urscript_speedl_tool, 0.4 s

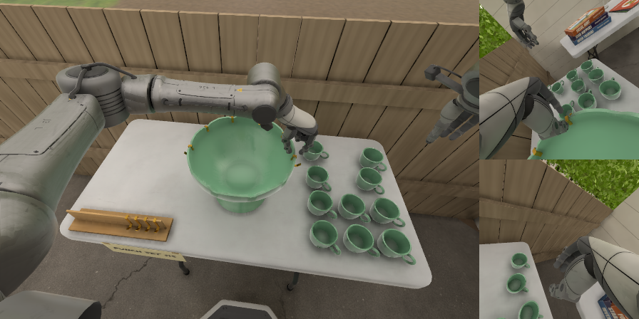R 491 380 396, -1 100 2, 84 0 54, 34, tips 14 25 134, 25 76 136, 6 76 136, -11 77 131. L 166 478 429, 2 100 1, -100 2 3, 9, tips 15 -31 134, 18 -66 136, 7 -48 70, -11 -45 62. Base. Head 7 50. Camera 727, 0 77 64, 100 0 0

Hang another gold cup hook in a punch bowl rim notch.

speedl(in_tool([0.000, 0.000, 0.000, 0.00, 0.00, 0.00]), a=5) # right
rq_move(170) # right
set_thumb([0.000, 0.000, 0.000]) # right
set_index([0.000, 0.000, 0.000]) # right
set_middle([0.000, 0.000, 0.000]) # right
set_ring([0.000, 0.000, 0.000]) # right
speedl(in_tool([0.048, 0.139, -0.098, 0.01, 0.00, 0.39]), a=5) # left
rq_move(213) # left
set_thumb([0.000, 0.002, 0.001]) # left
set_index([-0.003, -0.006, 0.000]) # left
set_middle([0.000, 0.005, 0.013]) # left
set_ring([0.000, 0.003, 0.014]) # left
set_base([0.000, 0.000, 0.000])
set_head([0.00, 0.00])
